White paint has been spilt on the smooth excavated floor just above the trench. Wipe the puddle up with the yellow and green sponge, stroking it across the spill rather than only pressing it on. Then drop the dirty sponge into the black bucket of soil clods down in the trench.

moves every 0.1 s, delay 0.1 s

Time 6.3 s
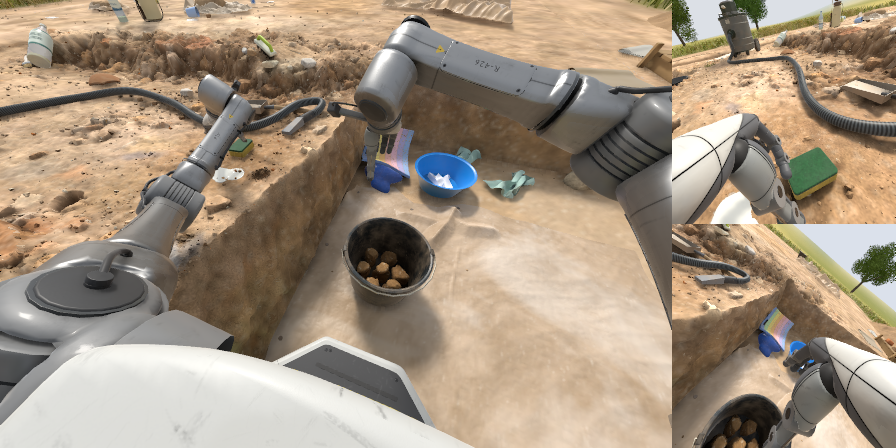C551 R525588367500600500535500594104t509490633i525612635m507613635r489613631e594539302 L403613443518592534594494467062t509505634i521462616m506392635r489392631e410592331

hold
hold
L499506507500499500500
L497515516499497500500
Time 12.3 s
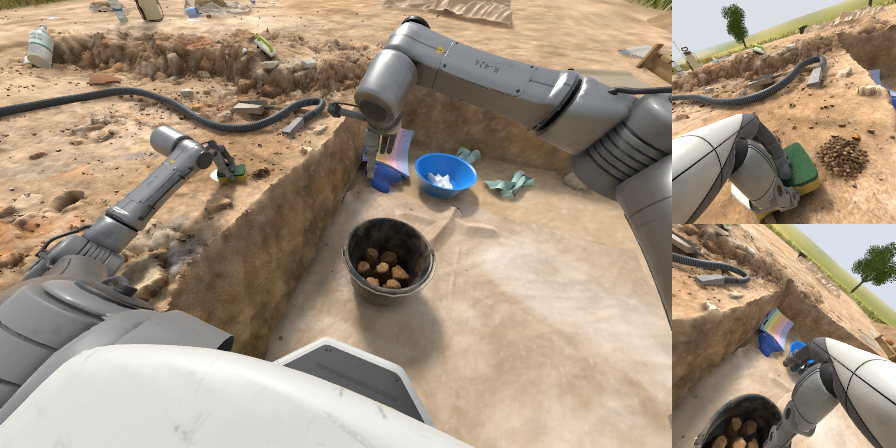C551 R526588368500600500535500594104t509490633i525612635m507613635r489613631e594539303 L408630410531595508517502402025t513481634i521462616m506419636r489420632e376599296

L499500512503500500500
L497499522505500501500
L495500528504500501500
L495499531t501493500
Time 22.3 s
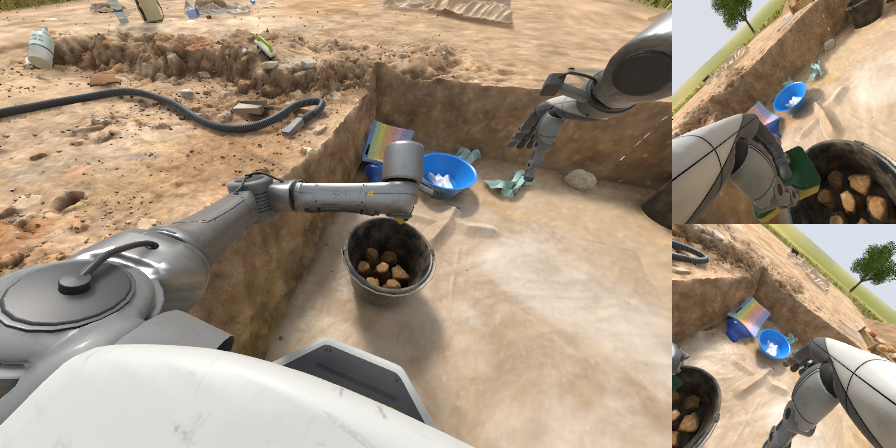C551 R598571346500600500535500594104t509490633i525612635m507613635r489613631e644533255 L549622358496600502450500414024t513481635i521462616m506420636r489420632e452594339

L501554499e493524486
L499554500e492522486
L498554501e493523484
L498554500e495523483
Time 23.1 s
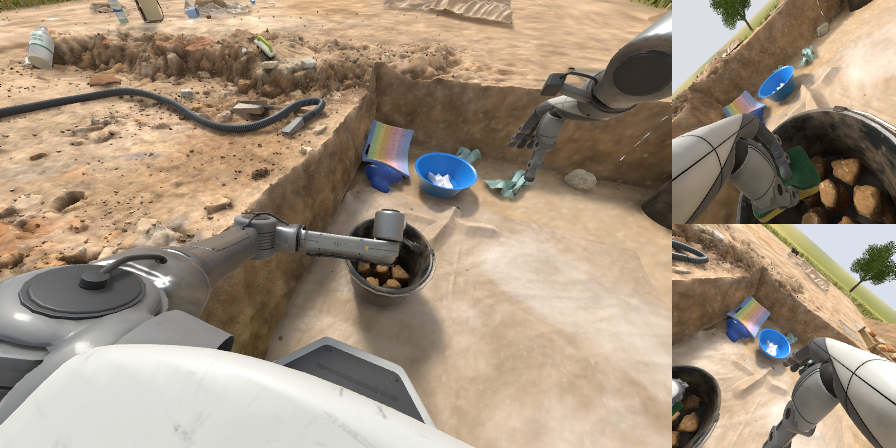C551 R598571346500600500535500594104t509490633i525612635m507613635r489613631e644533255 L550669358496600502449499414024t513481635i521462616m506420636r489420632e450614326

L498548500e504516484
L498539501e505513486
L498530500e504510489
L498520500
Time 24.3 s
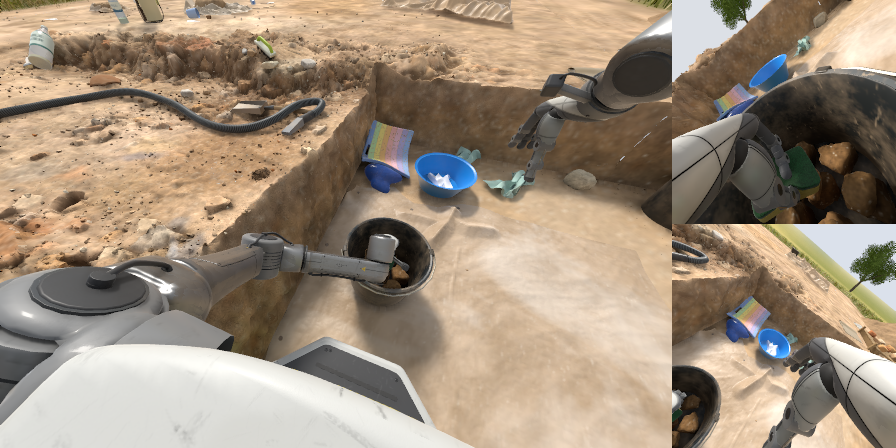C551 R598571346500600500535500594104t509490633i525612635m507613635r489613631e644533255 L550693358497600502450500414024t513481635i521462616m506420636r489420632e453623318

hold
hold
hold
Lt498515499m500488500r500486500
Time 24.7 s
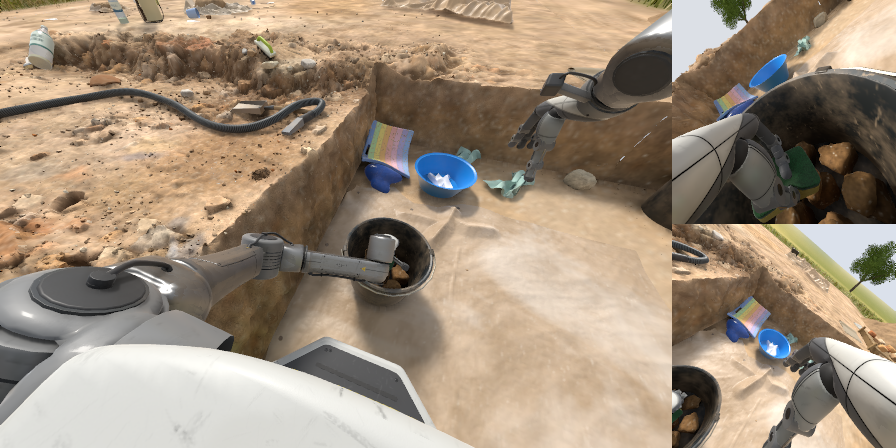C551 R598571346500600500535500594104t509490633i525612635m507613635r489613631e644533255 L550693358497600502450500414024t513481635i521462616m506420636r489420632e453623318

Lt497520500m500484502r500483501
Lt497517500m500484501r500483500
Lt498511499m500486499r500485499
Lm500489498r500489499
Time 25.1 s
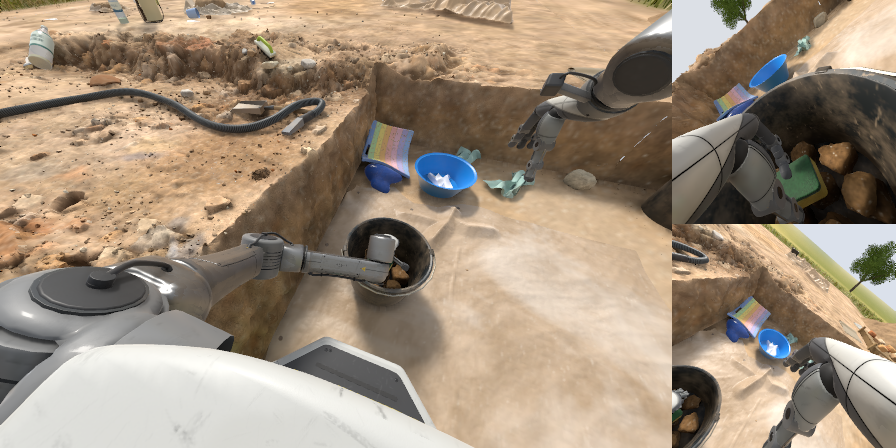C551 R598571346500600500535500594104t509490633i525612635m507613635r489613631e644533255 L550693358497600502450500414053t510501635i521462616m506402637r489401632e453623318

hold
hold
Lt500501500
hold
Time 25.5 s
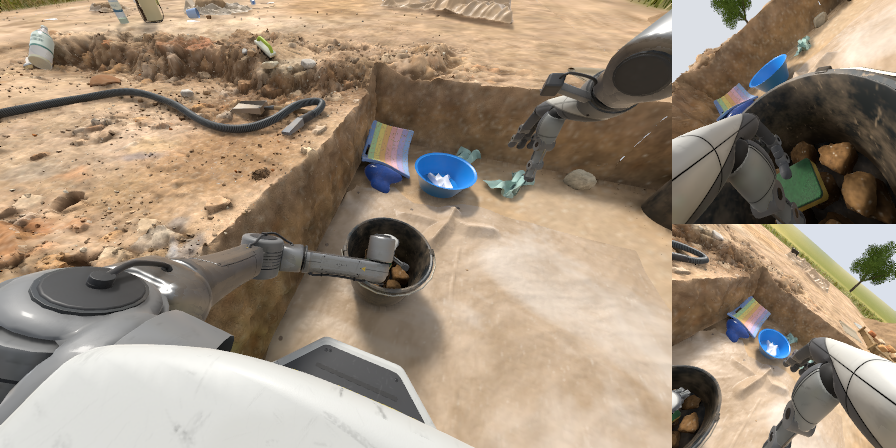C551 R598571346500600500535500594104t509490633i525612635m507613635r489613631e644533255 L550693358497600502450500414061t510505634i521462616m506393635r489392631e453623318

hold
hold
hold
L499500501
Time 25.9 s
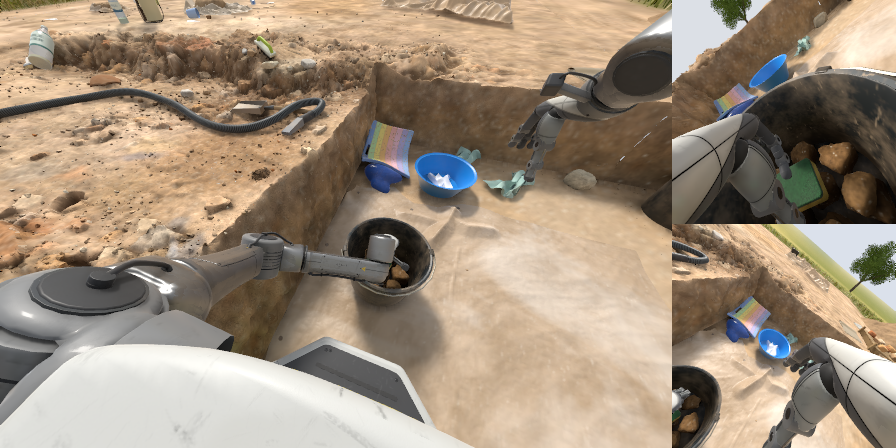C551 R598571346500600500535500594104t509490633i525612635m507613635r489613631e644533255 L550693358497600502450500414062t509505634i521462616m506393635r489392631e453623318

hold
hold
hold
L500485499t501494500i504452520m500505500r500505500
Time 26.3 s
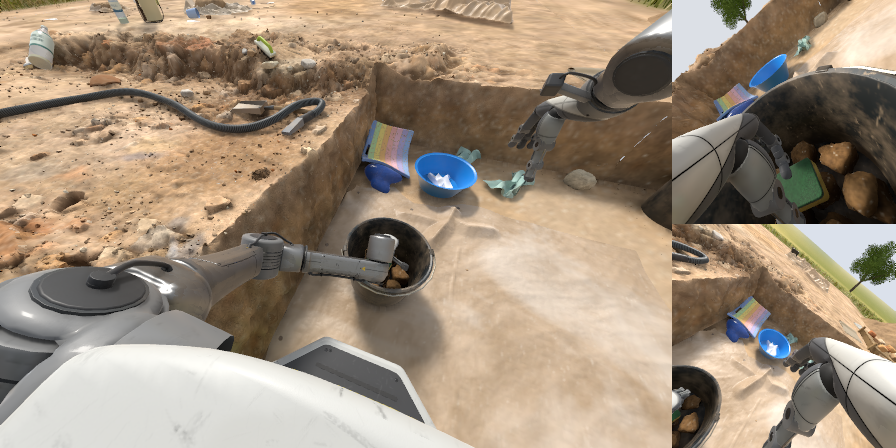C551 R598571346500600500535500594104t509490633i525612635m507613635r489613631e644533255 L550693358497600502450500414062t509505634i521462616m506393635r489392631e453623318

L500471499t500498500i503440521m500502500r500502500
L500459500t500502500i502450511m500498500r500498500
L500452500i500473499e494484517
L499447501e495480519
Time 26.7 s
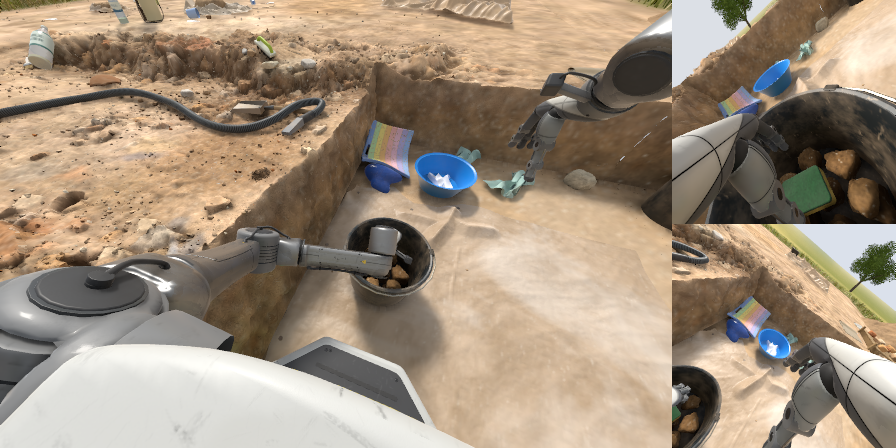C551 R598571346500600500535500594104t509490633i525612635m507613635r489613631e644533255 L550680358497600502450500414090t510505634i524402637m506394635r489393632e451620320

L500448500e498481517
L500455499i500498500e500484513
L500466499e501488510
L500480500
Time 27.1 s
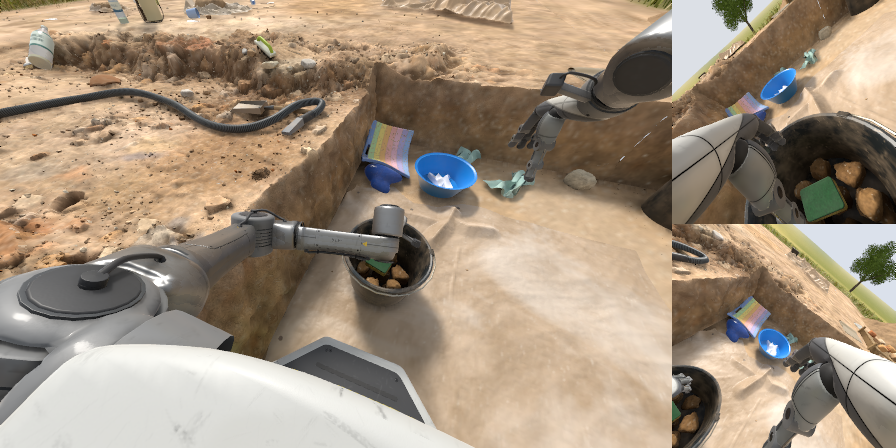C551 R598571346500600500535500594104t509490633i525612635m507613635r489613631e644533255 L549660358497600502450500414097t509506634i525393635m506393635r489392631e449613327

hold
hold
hold
hold
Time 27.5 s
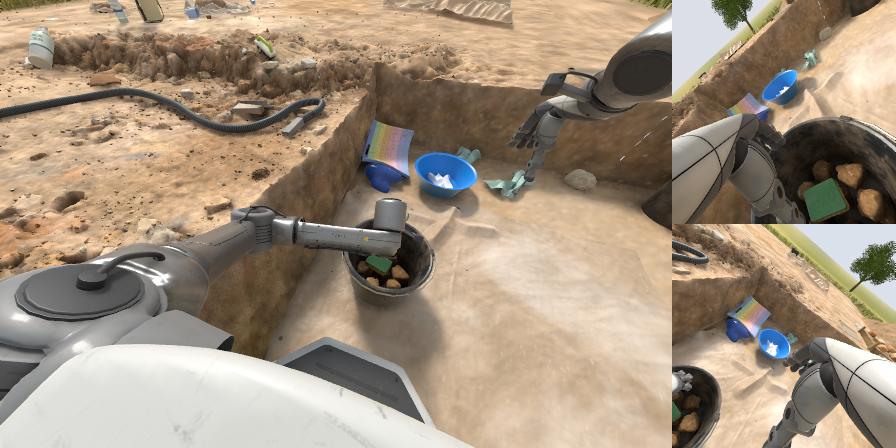C551 R598571346500600500535500594104t509490633i525612635m507613635r489613631e644533255 L550657358497600502450500414097t509506634i525393636m506393635r489392631e449611329

hold
hold
hold
hold
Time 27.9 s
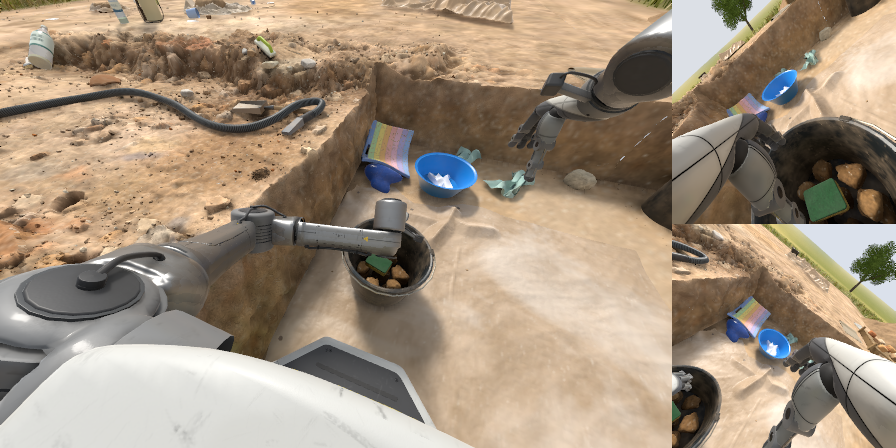C551 R598571346500600500535500594104t509490633i525612635m507613635r489613631e644533255 L550657358497600502450500414097t509506634i525393636m506393635r489392631e449611329

hold
hold
hold
hold
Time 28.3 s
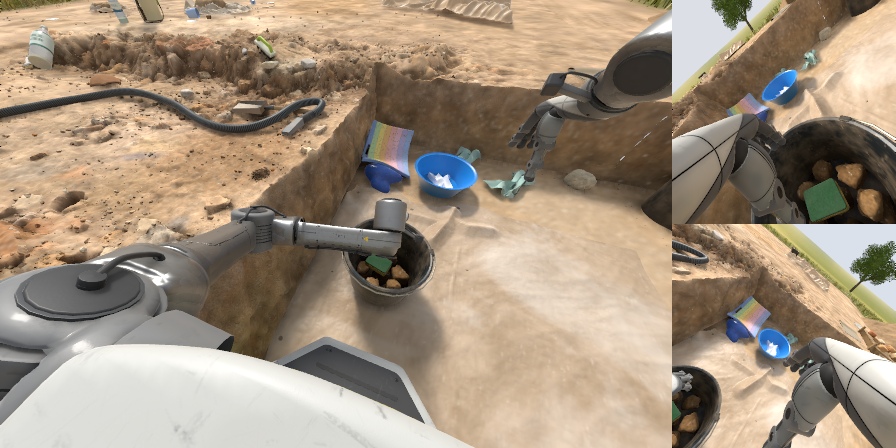C551 R598571346500600500535500594104t509490633i525612635m507613635r489613631e644533255 L550657358497600502450500414097t509506634i525393636m506393635r489392631e449611329

hold
hold
hold
hold
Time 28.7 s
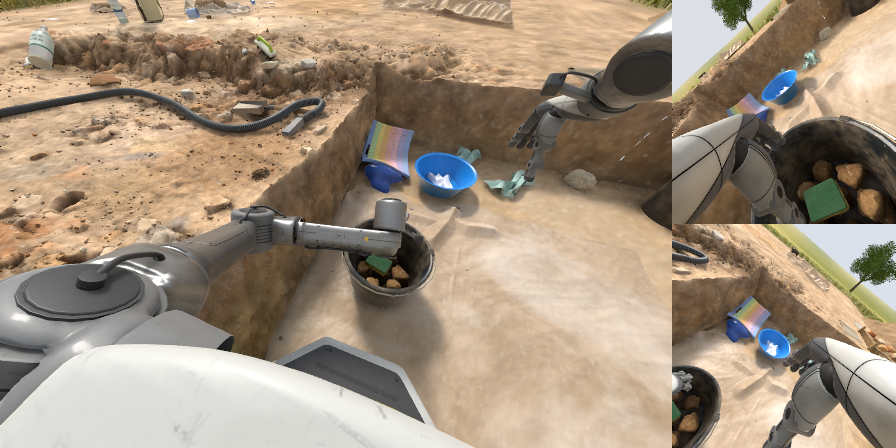C551 R598571346500600500535500594104t509490633i525612635m507613635r489613631e644533255 L550657358497600502450500414097t509506634i525393636m506393635r489392631e449611329

done
